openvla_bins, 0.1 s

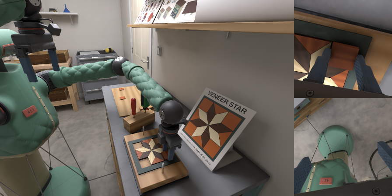R -345 -87 483, 0 89 45, -2 45 -89, 110. L 89 238 616, 0 89 45, 35 42 -84, 40. Camera 553, 0 -89 -45

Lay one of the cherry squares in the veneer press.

128 128 128 128 128 128 255 127 128 128 128 128 128 70
